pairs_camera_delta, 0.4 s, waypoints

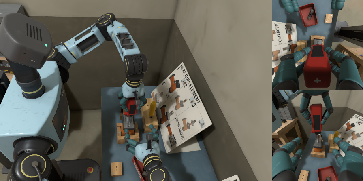R 13 167 747, -27 -45 85, 96 -13 24, 83, tips 19 -50 131, 19 50 131, -19 49 131, -19 -50 131. L -18 59 804, -7 67 74, -98 10 -18, 32, tips 20 24 130, 19 -25 130, -19 -25 130, -19 26 130. Base. Camera 946, 9 -67 -73

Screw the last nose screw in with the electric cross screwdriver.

R: position x=+0 y=+0 z=+0 rotation rx=-0.1 ry=+0.1 rz=+0.1 grip=+1 thumb thumb_x=+0 thumb_y=+0 thumb_z=+0 index index_x=+0 index_y=+0 index_z=+0 middle middle_x=+0 middle_y=+0 middle_z=+0 ring ring_x=+0 ring_y=+0 ring_z=+0 | L: position x=-2 y=+6 z=+6 grip=-14 thumb thumb_x=-2 thumb_y=-21 thumb_z=-7 index index_x=+1 index_y=+35 index_z=-16 middle middle_x=+1 middle_y=+37 middle_z=-20 ring ring_x=+0 ring_y=-39 ring_z=-21 | base forward=+1 left=+0 turn_left=+0.0
